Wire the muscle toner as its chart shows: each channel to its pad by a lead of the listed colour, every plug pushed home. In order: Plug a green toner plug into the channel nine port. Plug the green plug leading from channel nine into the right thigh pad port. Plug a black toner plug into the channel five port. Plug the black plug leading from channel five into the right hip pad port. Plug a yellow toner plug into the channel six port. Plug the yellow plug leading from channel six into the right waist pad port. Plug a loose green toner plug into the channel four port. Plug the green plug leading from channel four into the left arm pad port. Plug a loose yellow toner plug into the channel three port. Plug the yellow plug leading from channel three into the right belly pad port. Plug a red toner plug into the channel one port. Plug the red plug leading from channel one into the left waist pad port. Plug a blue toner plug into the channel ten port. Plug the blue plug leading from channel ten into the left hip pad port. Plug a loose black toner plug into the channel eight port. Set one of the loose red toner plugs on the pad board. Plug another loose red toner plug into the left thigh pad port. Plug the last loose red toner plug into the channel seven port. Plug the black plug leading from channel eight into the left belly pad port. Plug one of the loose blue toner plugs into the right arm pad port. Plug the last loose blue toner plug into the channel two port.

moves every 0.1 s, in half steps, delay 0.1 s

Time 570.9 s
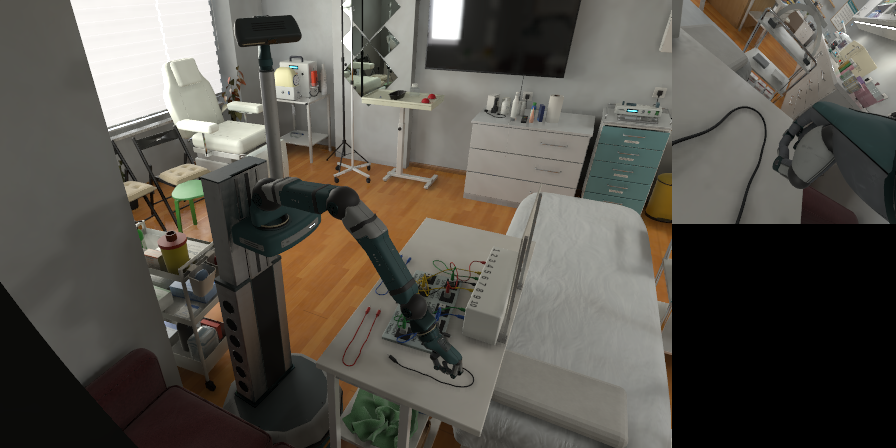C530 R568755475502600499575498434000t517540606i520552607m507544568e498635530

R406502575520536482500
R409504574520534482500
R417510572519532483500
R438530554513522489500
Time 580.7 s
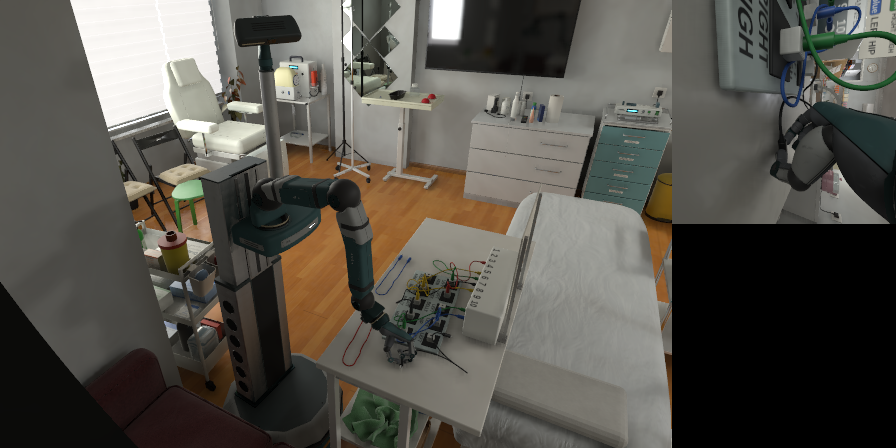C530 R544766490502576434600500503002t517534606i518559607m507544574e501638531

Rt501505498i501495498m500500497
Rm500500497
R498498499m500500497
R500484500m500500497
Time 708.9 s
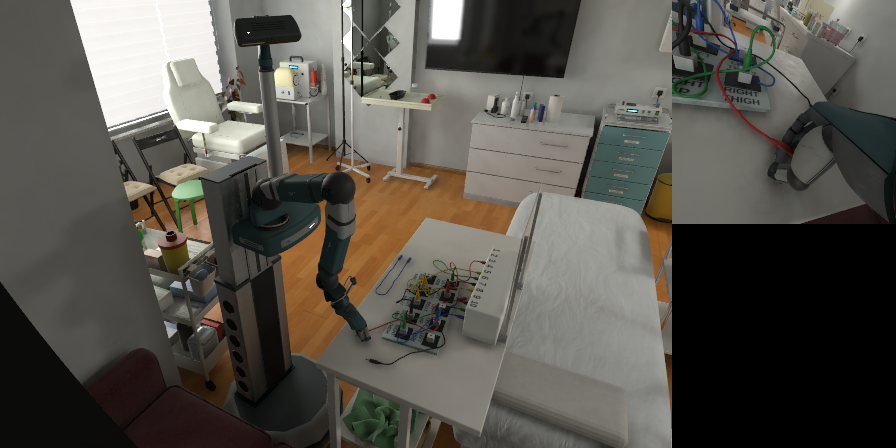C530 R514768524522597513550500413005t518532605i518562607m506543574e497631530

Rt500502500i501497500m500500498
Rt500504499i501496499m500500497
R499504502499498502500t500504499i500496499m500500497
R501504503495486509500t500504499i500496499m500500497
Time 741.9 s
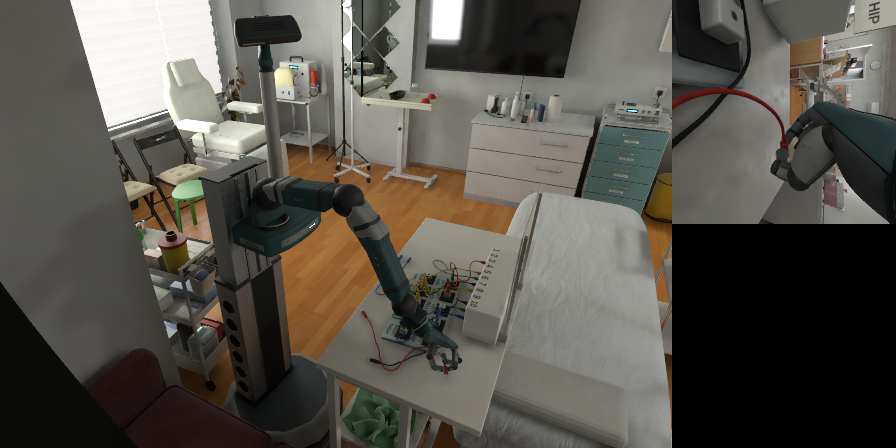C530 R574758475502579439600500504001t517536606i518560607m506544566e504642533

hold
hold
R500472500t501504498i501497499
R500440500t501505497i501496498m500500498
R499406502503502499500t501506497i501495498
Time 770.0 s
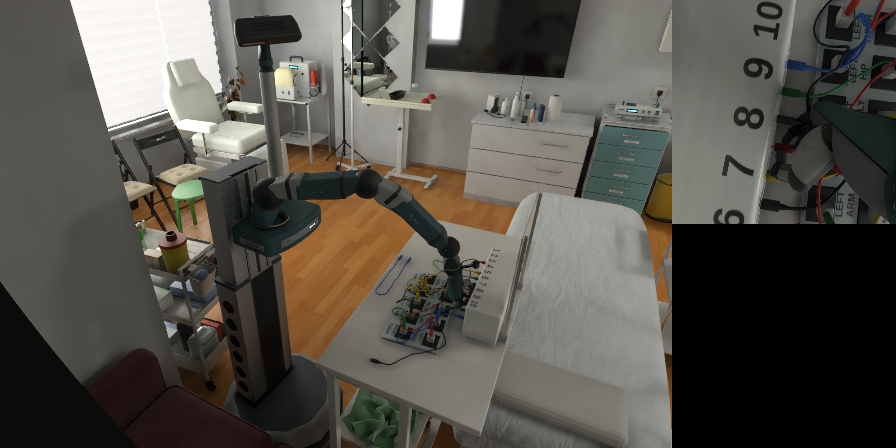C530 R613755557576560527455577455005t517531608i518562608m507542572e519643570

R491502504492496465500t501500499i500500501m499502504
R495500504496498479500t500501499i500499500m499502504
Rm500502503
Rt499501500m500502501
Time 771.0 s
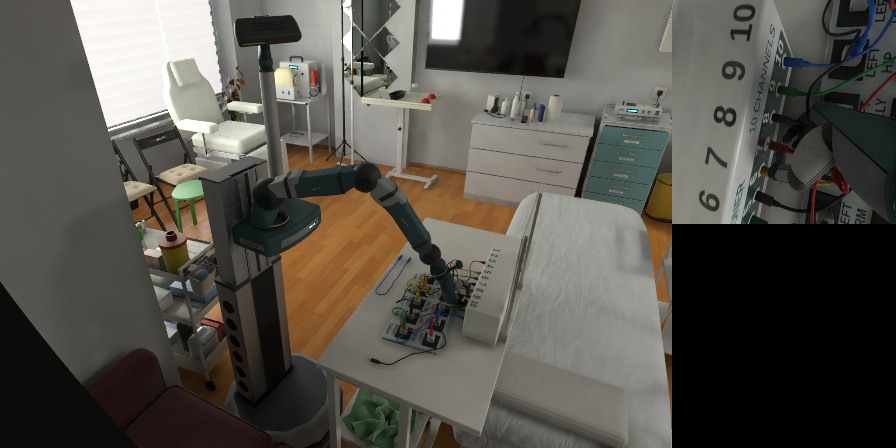C530 R612755558586544527473583451006t517532607i518562608m506544575e519640570

Rt500502500i501495500m500499499
Rt500498500i501495500
Ri501495500
Rt500500499i500499499
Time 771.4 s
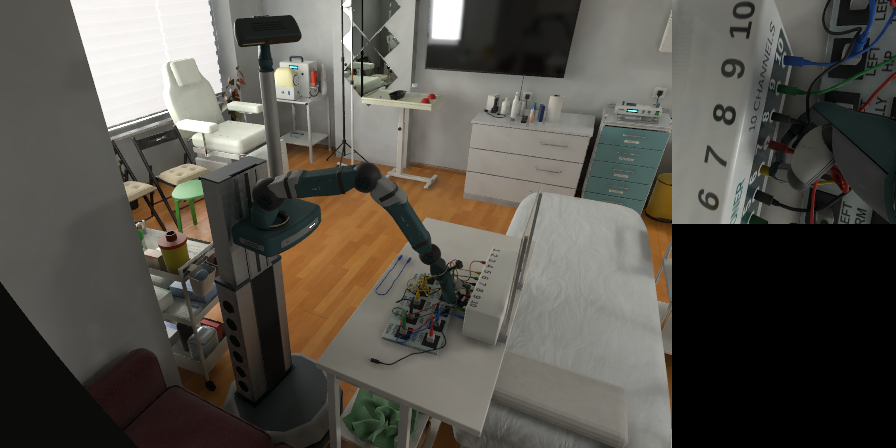C530 R612755559586544527473583451003t518531607i519556608m506544574e519641571

Rt501509496i501493496m500500498
Rt502517492i503487491m500500497
Rt503520488i504483488m500500497
Rt502520489m500500497
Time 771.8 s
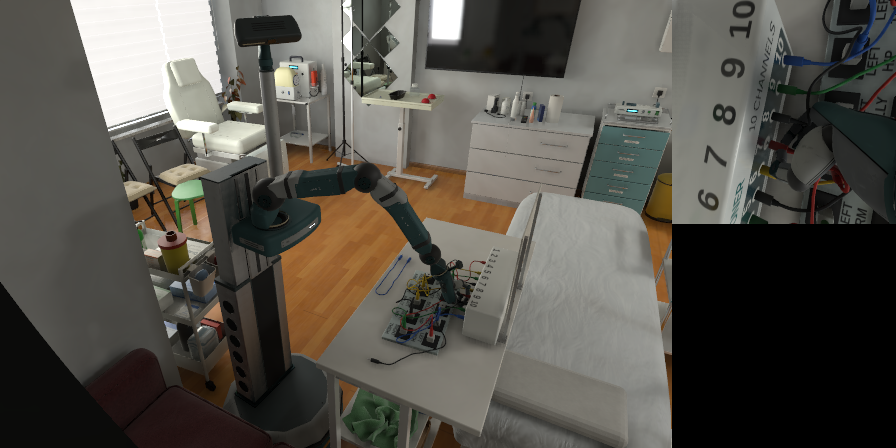C530 R612755559586544527473583451000t518534606i519555607m506544572e519641571

R501498498i504483488m500500497
R505498496i504482488m500500497
R511496493m500500497
R517494491
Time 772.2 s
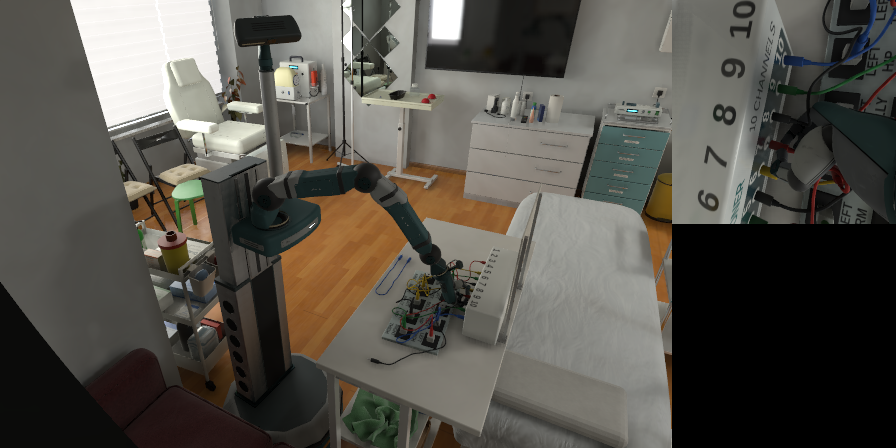C530 R613755558585545527473582451000t517535606i519556608m506544569e519641570

R521492491m500500497
R520492493
Rm500500497
hold
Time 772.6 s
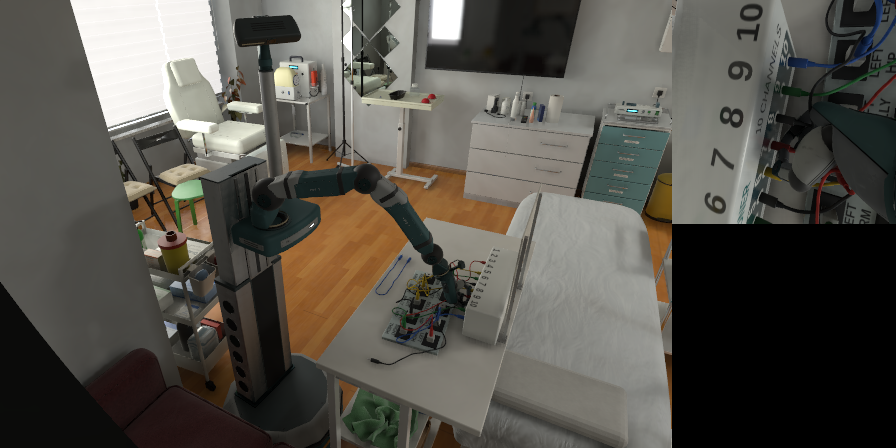C530 R614755557585545527472582451000t515536605i519556608m506544565e519642570

Rm500500497
hold
hold
R501498498500500500500t504515492i503484490m500501499
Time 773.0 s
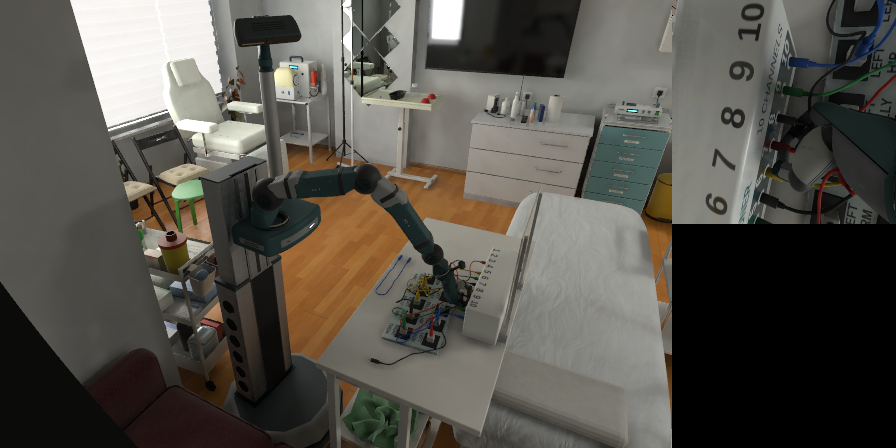C530 R614755557585545527472582451000t515536605i519556608m506544563e519642570

R494500499t504511495i503487493
R493500500t503509496i502489494
R492500502t502508496i502491495
R492500502t501507497i501493496
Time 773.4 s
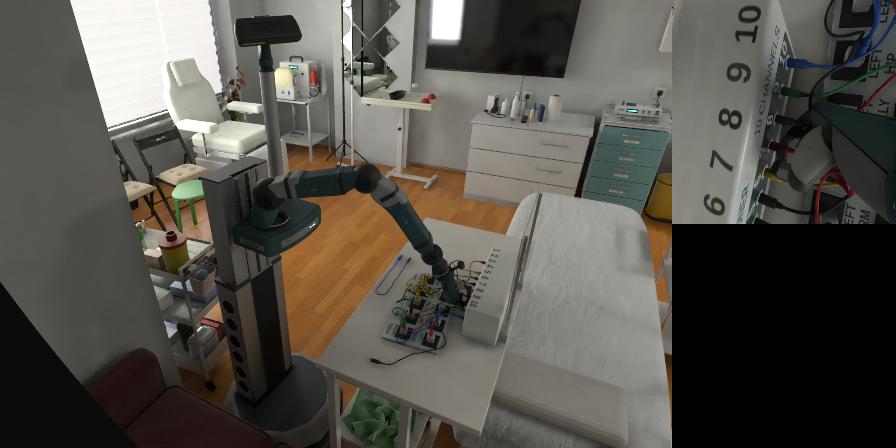C530 R613754557585545527472583451001t517534606i519556608m506545562e519641570

R492502502i501494496
Rt500506497i501494497
R494500503t500506497i501495497
Rt500505497
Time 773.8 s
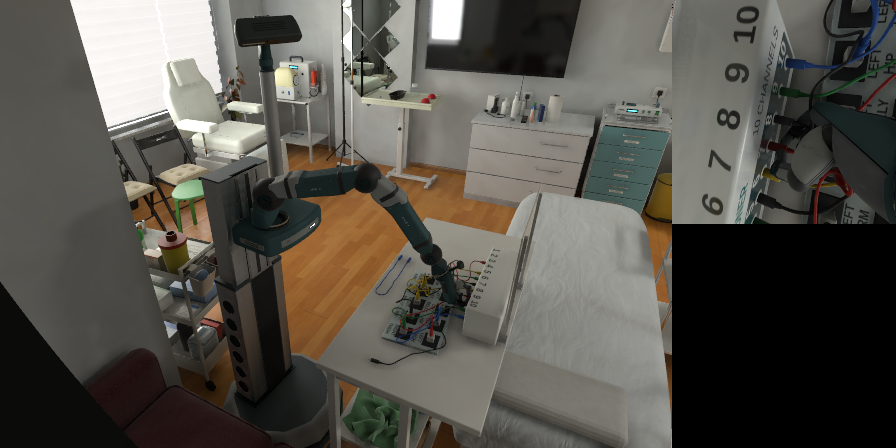C530 R613754558585545527472583451001t517534607i518556609m506545562e519641570

Rm500500501
Ri501495497
hold
Rt500504498i501497498
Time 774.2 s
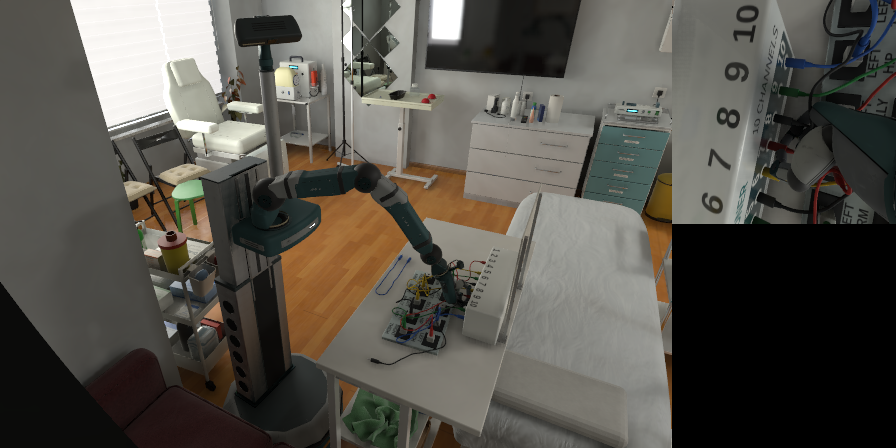C530 R613754558585545527472583451001t518534607i518556609m506545563e519641570

R496500500t500501499i500499499
R497500498t500499500i500501500
R495500497t500496501i500503500
R490498497t500494501i500505500
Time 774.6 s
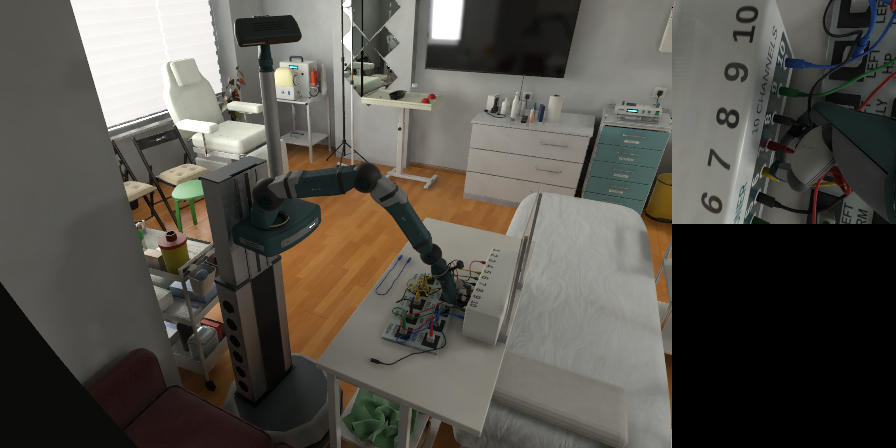C530 R612754558585545527472582451004t518532607i518558609m506545563e519640570

R474486497500502500500t500494499i499507499m500499505
R459470495t500499499m500500506
R455438497500502500500t500502499m500500506
R460410498m500500505
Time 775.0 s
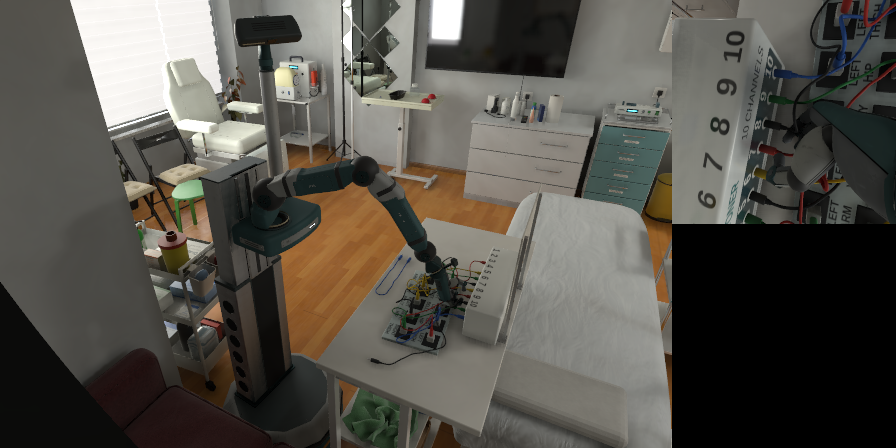C530 R605748557586545526472582451011t518528607i517565608m506545569e516630570

R461404475494498499500i500499500m500499505
R456418444486492496500m500500502
R442452416480488495500m500500502
R429484399474488497500
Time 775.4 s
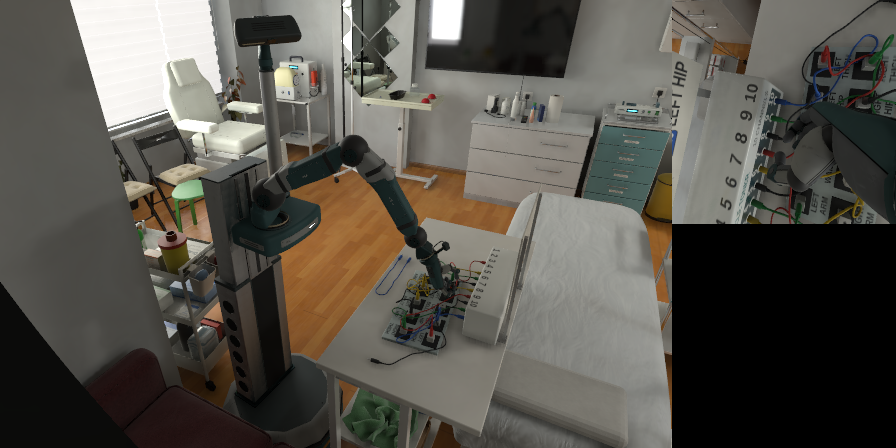C530 R595731547586545526476578443009t518530606i517564608m506544573e507614565

R416500394471486497500
R409502397469486498500
R404500398468488500500m500500501
R401500403466488503500
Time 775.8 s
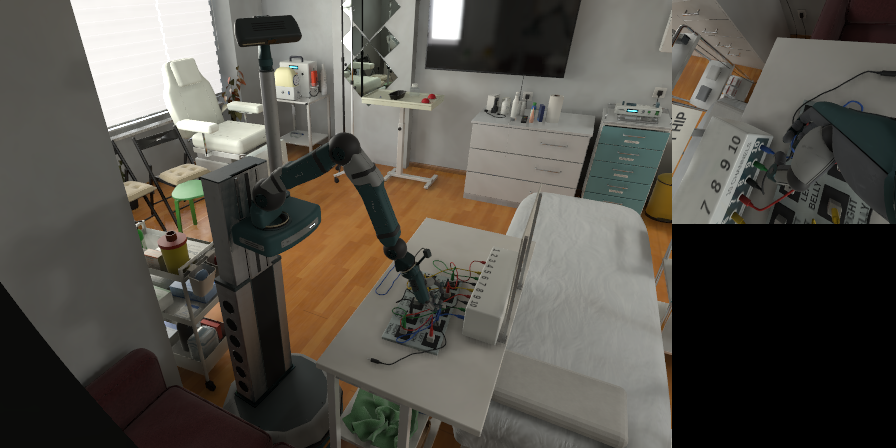C530 R576731525584550523483563424009t518530606i517564608m506544574e500610554

R395500409465488505500
R390500415464490507500
R386500422464490509500
R382500429462490513500
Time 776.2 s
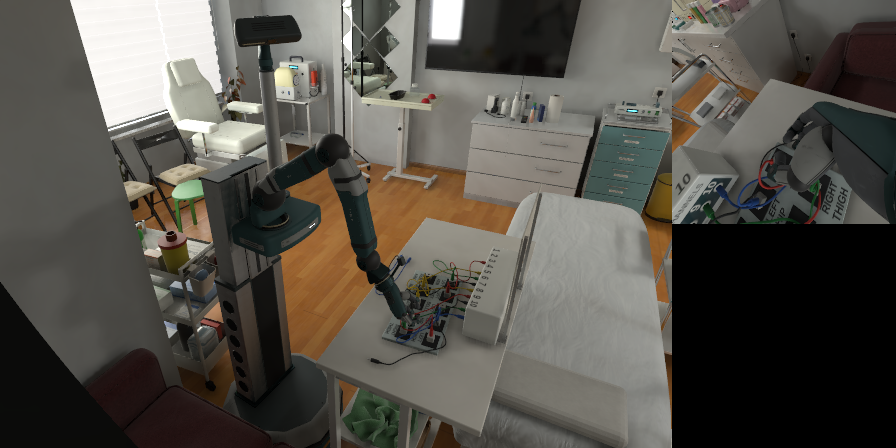C530 R553732507579559516488540409009t518530606i517564608m506544574e491608543

R378500436461490515500
R376502442459492518500
R379516453463492520500
R389536464466494519500
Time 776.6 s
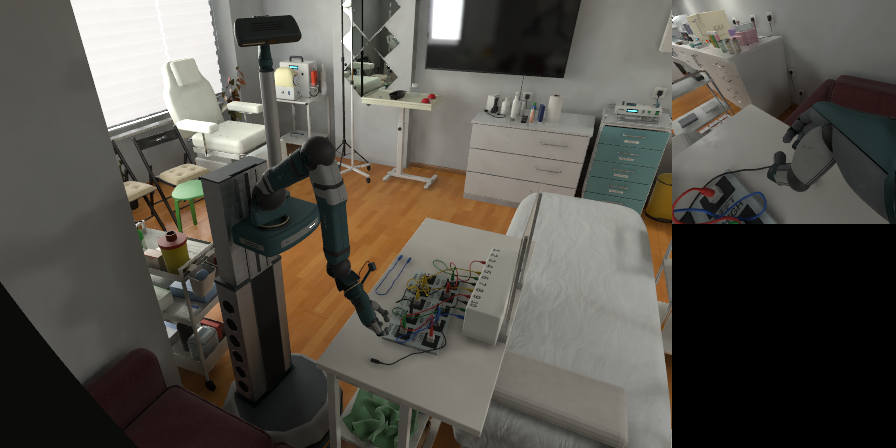C530 R526733495570572503492512401009t518530606i517564608m506544574e481607533

R426568476478496515500
R463596488489498507500
R487602495
R495588497
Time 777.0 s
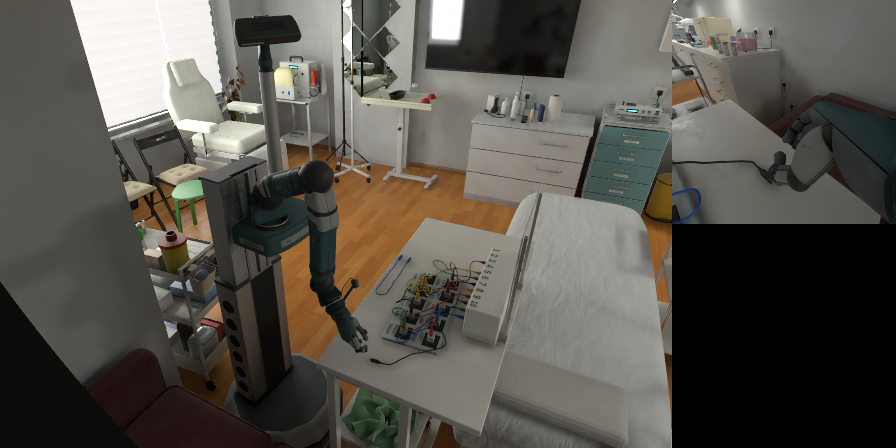C530 R516751492564576496493500400009t518530606i517564608m506544574e483625521

R496568500
R496546500500500500500
R498524499
hold
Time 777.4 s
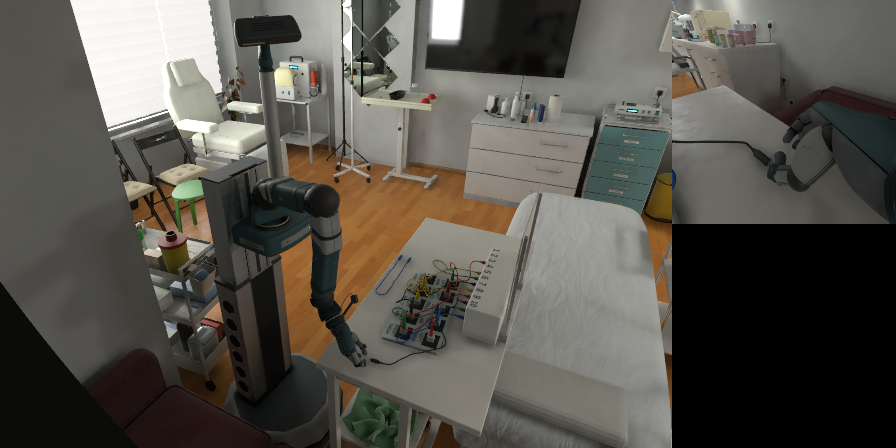C530 R516762492564576495493500400009t518530606i517564608m506544574e486636518

hold
hold
hold
R517504503500496500500
R536510505500492500500
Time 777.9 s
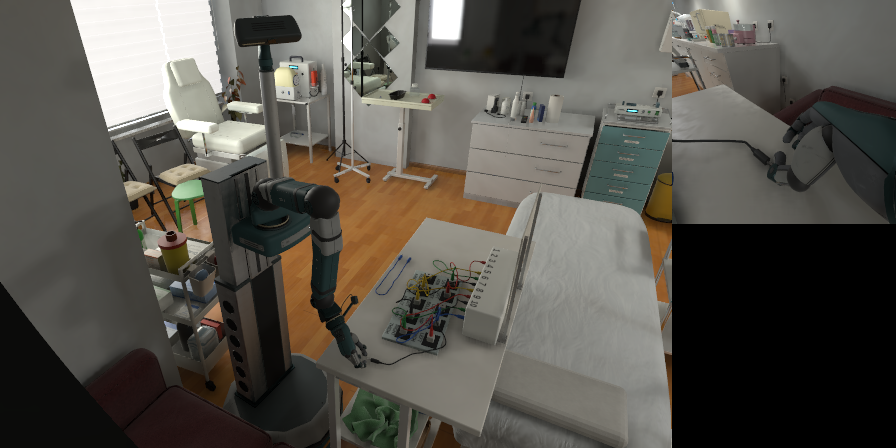C530 R517762492564576496494500400009t518530606i517564608m506544574e486636518

R543516506500492500500
R537518508500492500500
R522522506
R508524502t500504500i501495500
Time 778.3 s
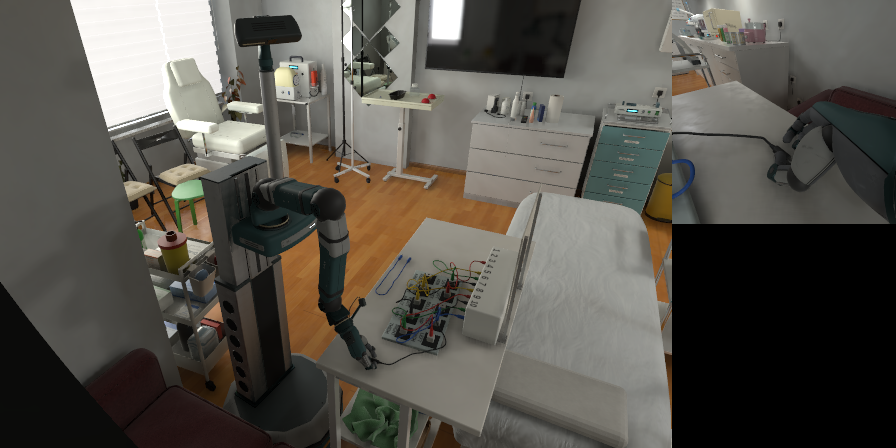C530 R525766493564576499499500400009t518530606i517564608m506544574e490640520

R500516500t500502499i501497499m500500499
Rt500504498i500496498m500500497
Rt499505498i500496498
R500504500501498503500m500500497
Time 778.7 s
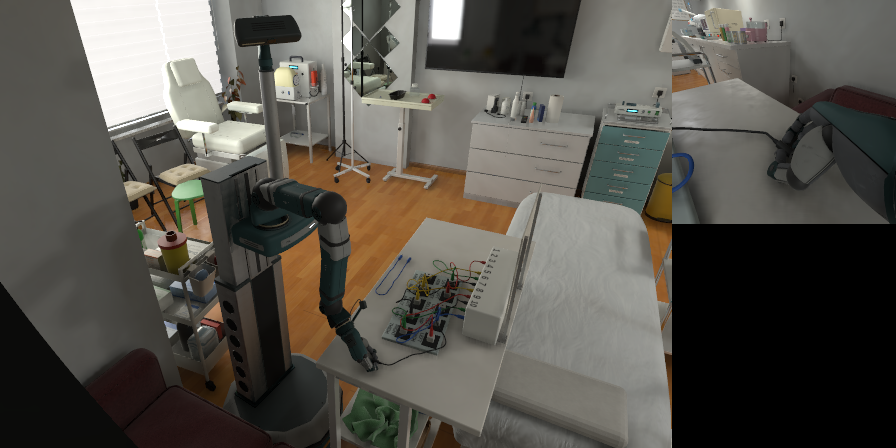C530 R525768493565576499499499400004t519533605i518560606m506544572e490642520

R500504500501492514500t499504499m500500497
R500502500498482527500t499504499i500497500m500500497
R502502501497472537500m500500497
R503502499495466541500i501496499m500500497
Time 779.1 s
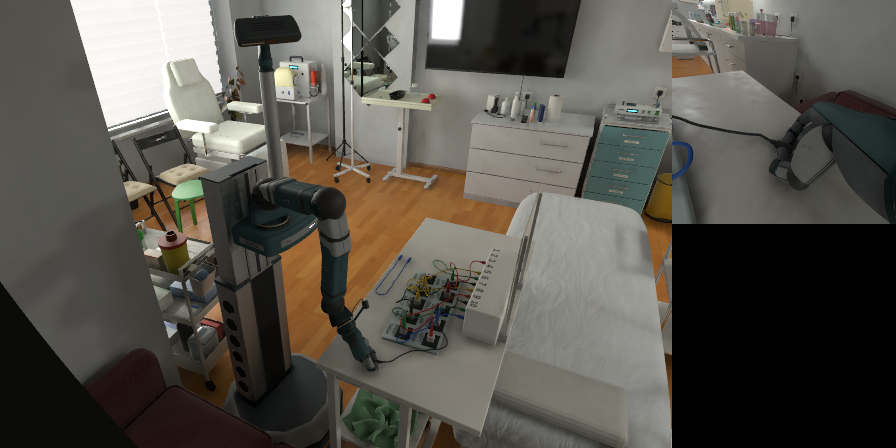C530 R524768493550586505512499401001t519536605i518559606m506544568e490636521

R503502499493462540500t500503499m500500497
R502502501490460538500
R500502500489458535500t500502500i500497500m500500497
R502502501485456533500i500498500
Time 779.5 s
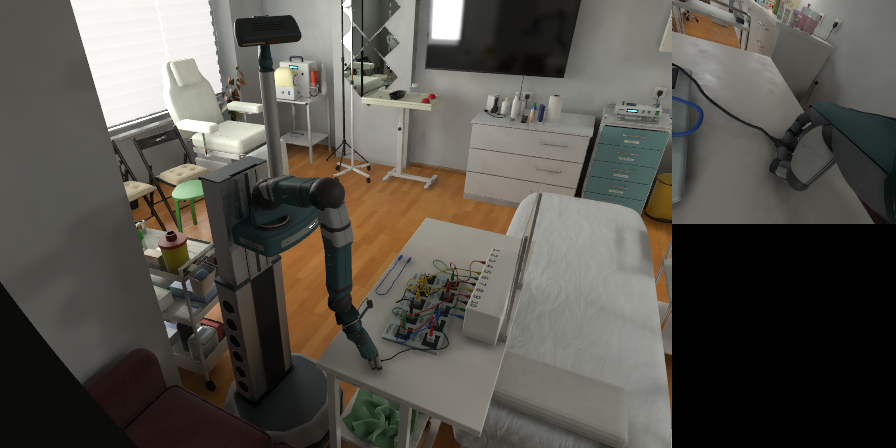C530 R523768493522597509539499408001t519536605i519558606m506544565e489631523

R502502501485456530500t499501500m500501499
R502502501483454529500t499500500i500499500m500500501
R502502501480454527500t499500501m500500502
R501502503477454524500i500500501m500499503
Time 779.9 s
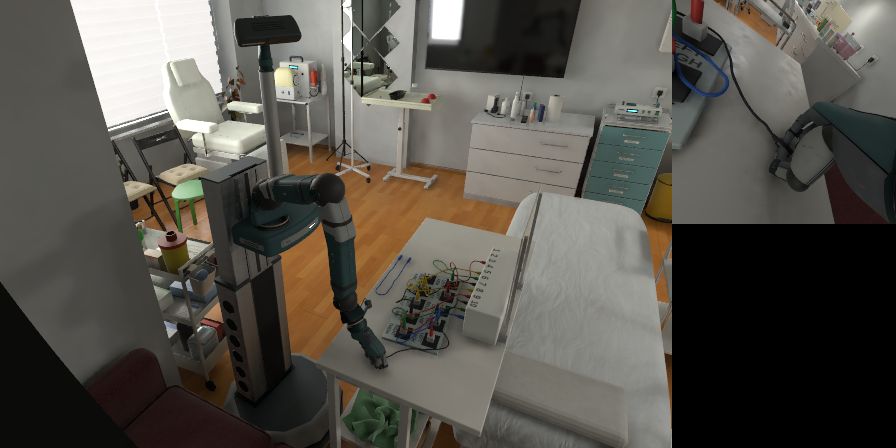C530 R523768492500600499567499426001t519535605i519558606m506544565e490629524

R501502503475454523500m500499504
R501504503474454522500t499500500i500500501m500500504
R501504503472456521500m500500503
R501504503471456518500m500500502
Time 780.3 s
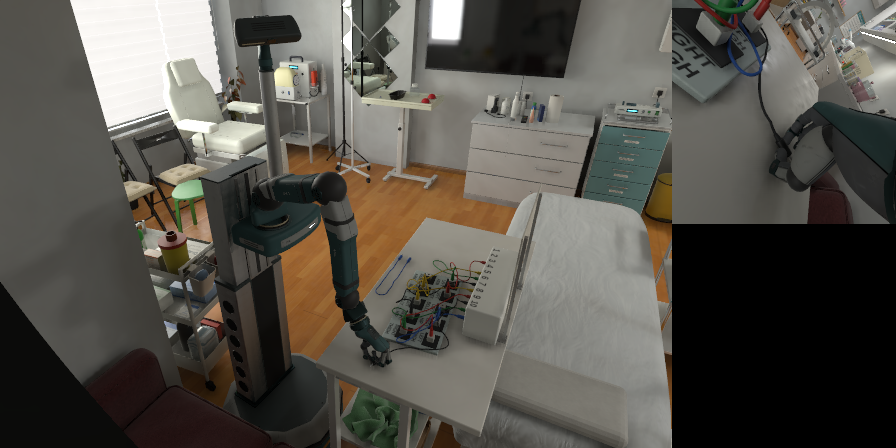C530 R523767492489597478588499452002t518534606i518559607m506544569e491629525

R501504503468458516500
R501504503462458513500t500501500
R498506503459460511500i500499500
R498506503458464508500
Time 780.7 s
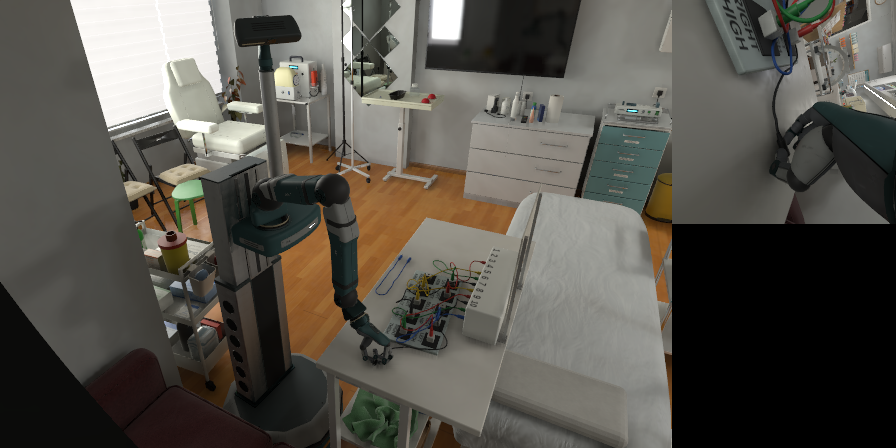C530 R523767491491586449598499480002t518534605i518559607m506543570e494632526

R499506502459470506500
R499506502462474506500
R497506501476484502500i500499500
Rt500500501i500500501m500500504
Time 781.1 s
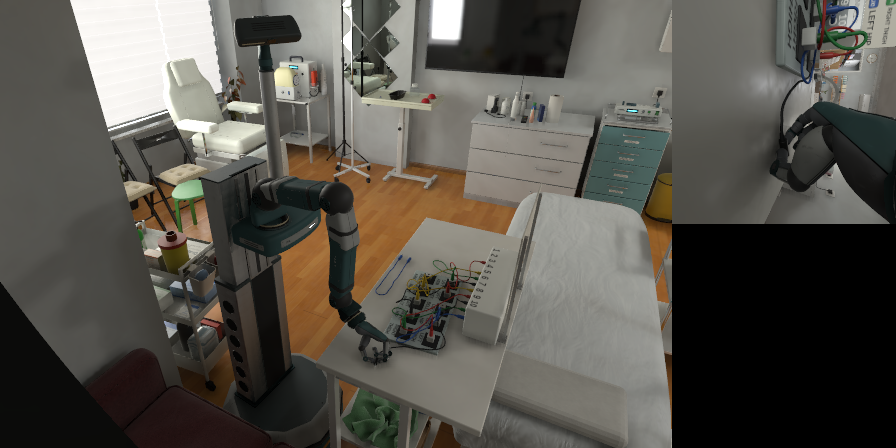C530 R524766491498571430600500498002t518534605i518559607m506543570e496637526

Rt500502500i500498500m500500503
Rt501504499i501496499m500500499
Rt501505498i501495498m500500497
Rm500500497
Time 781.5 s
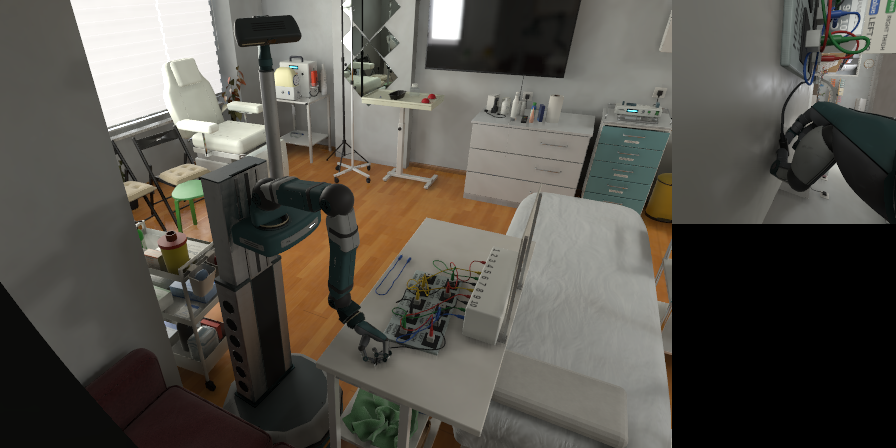C530 R524766491499570428600500498001t517535605i518559607m507543571e496639526

Rm500500497
R498502499m500500497
R498488499
R498472499m500500497
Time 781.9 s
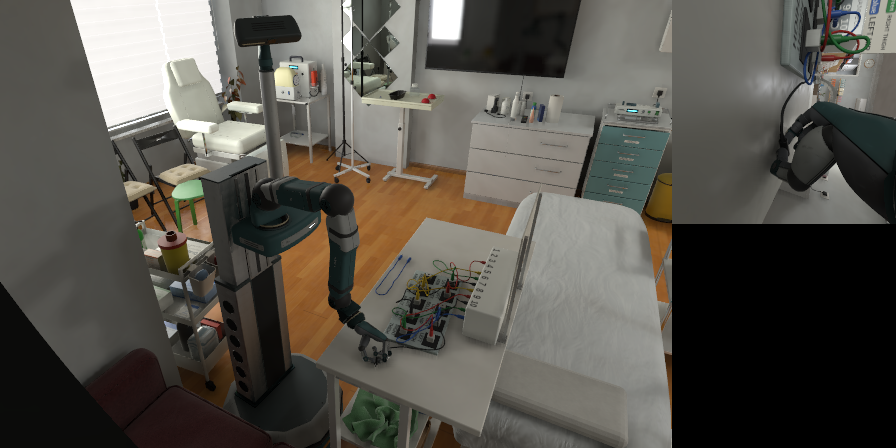C530 R524766491499570428600500498001t518535605i519559607m507543567e496638526

R498460499t500503499i500498499m500500497
R500460500500500500500t500501500i500499500m500501498
R500476500m500501500
Rm500501501
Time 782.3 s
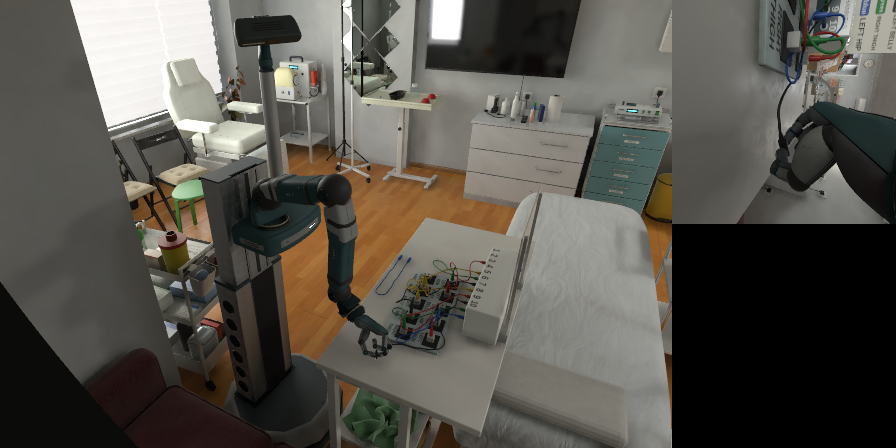C530 R524758491499570428600500498001t518535606i518559607m507544565e494630527

R498498499t500502499i500498499m500500502
hold
R500500500
hold
hold
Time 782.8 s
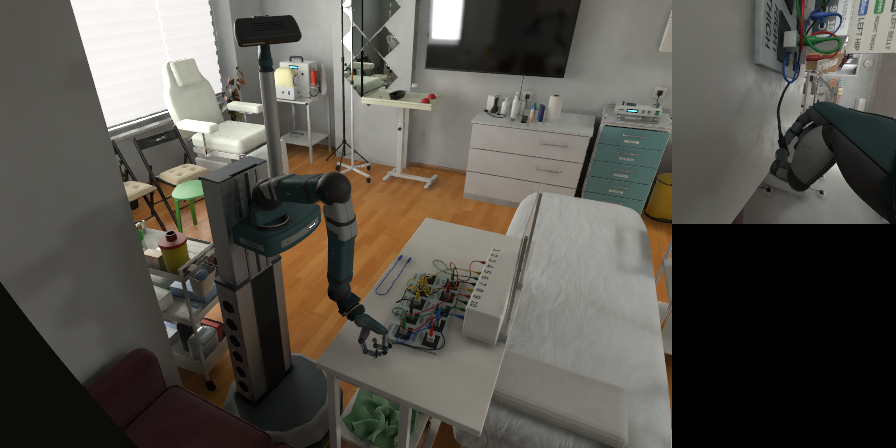C530 R524758491499570428600500498001t518535606i518559607m507544566e494630527

hold
hold
hold
hold
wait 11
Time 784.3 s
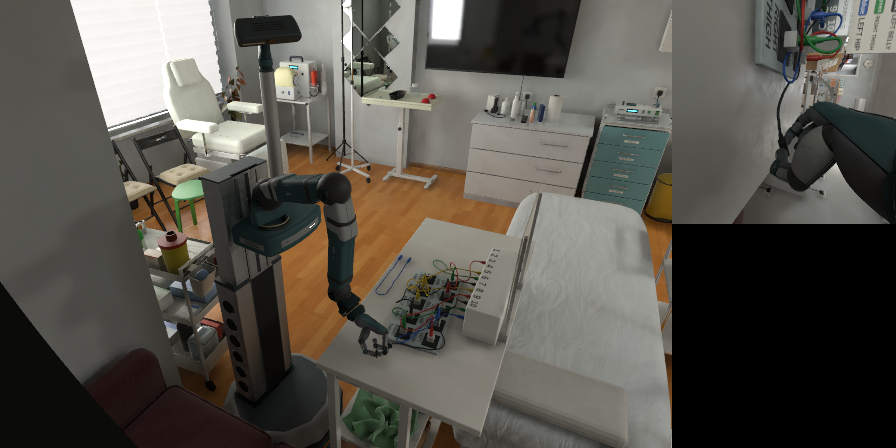C530 R524758491499570428600500498001t518535606i518559607m507544566e494630527

hold
R500518500
R500538500
R500542500
R499536502
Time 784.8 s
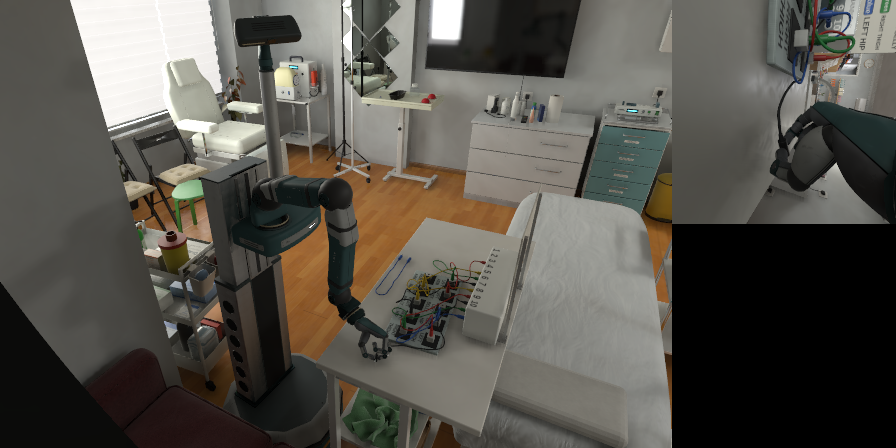C530 R524764491499570428600500498001t518535606i518559607m507544566e495636526

R499520502t500501500i500499500
Rt500499500i500501500
Rt501498500i500502500
hold
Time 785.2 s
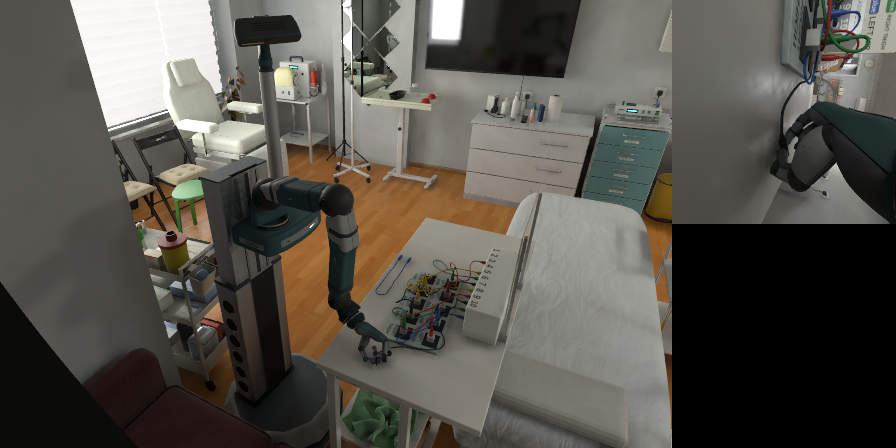C530 R523766491499570428600500498002t517534605i518560607m507544566e496639525

hold
R499504502
R500504504495496501500t501499501i500502501
R500504507488492500500
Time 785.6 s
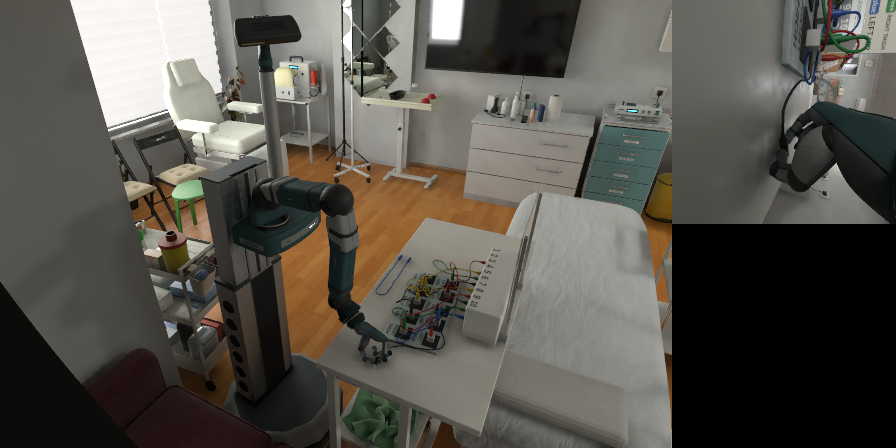C530 R524766491500569427600500499004t517533605i518561607m507544566e496639526

R498504511486492501500t501498501
R497504510487492499500t501504501i500497501m500499508
hold
R498504503497498501500t501502500i500498500
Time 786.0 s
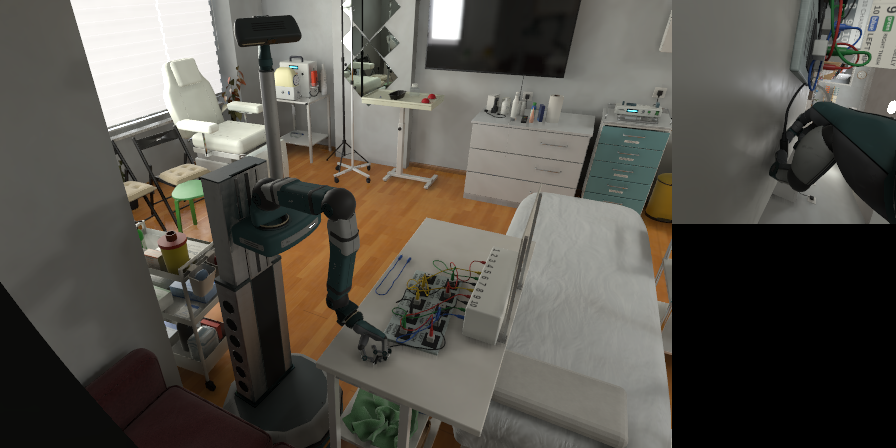C530 R524766492504562422600499504002t517534607i518561608m507543573e497642526

Rt501500499i500498499m500501501
Rt501502498i501496498m500500498
Rt501504497i501495497m500500497
Rt501504498m500500497
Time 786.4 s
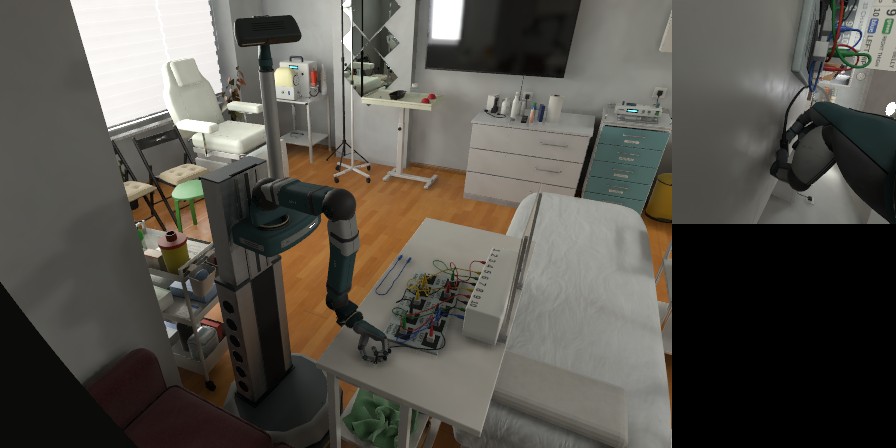C530 R524766492504562421600499504001t517535605i518560607m507543572e497642526

R499504502t501504498i501495498m500500497
R500500500t501504499m500500497
R500486500m500500497
R500470500m500500497
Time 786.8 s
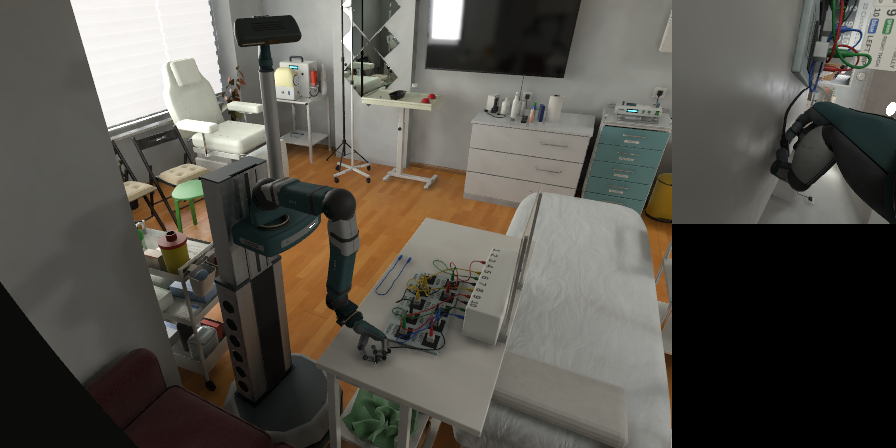C530 R524765492504562422600500504001t517535606i519559607m507543568e497641526

R500460500t500503499i500498500m500500497
R499460502t500501499i500499500m500500497
R500476500m500501499
hold
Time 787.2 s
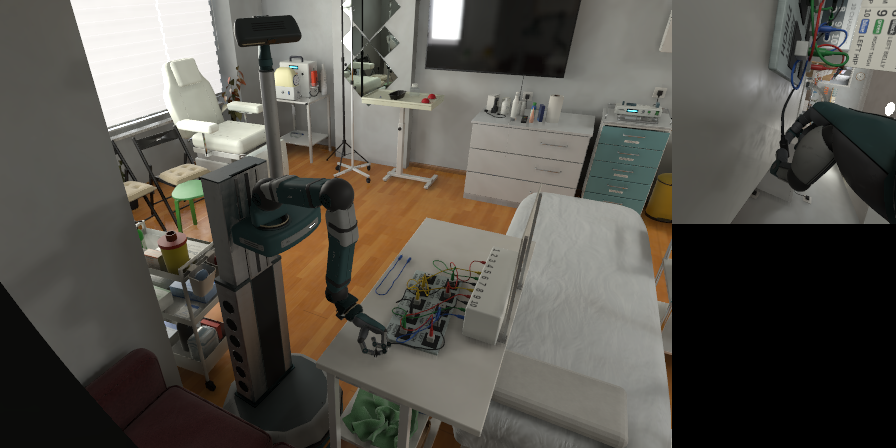C530 R524758493504562422600500505001t517535606i518559607m507544565e496634527

Rt500502499m500501501
hold
hold
hold
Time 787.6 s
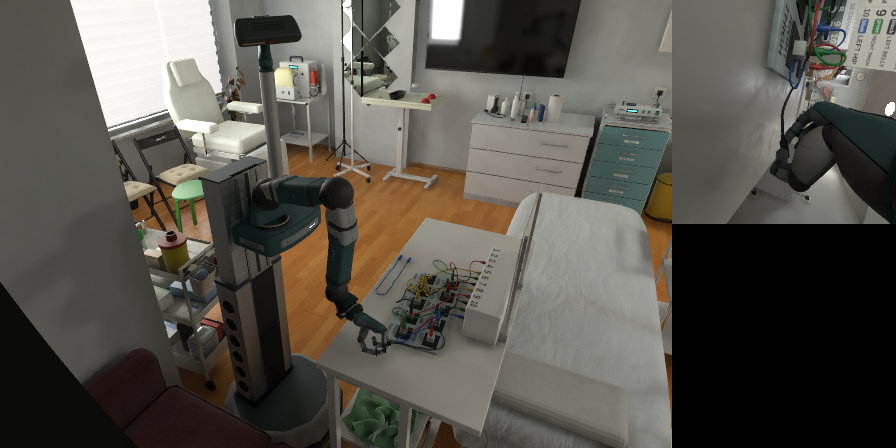C530 R524758492504562422600500504002t517535605i518559607m507545566e496634527

hold
hold
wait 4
R500470500t501503500i501497499m500499501
R503440499t501505499i501495498m499500500
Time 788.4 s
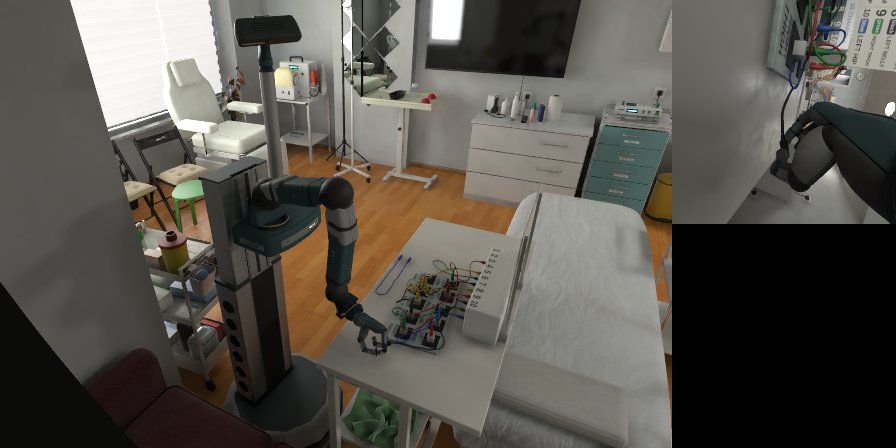C530 R524756492504562422600500504001t517535606i518559607m507544566e495632528

R514420496504502498500t501505498m500500498
R531416490509504492500t501505498
R566434482517508482500m500501498
R596456477525512473500i501495498m500501498
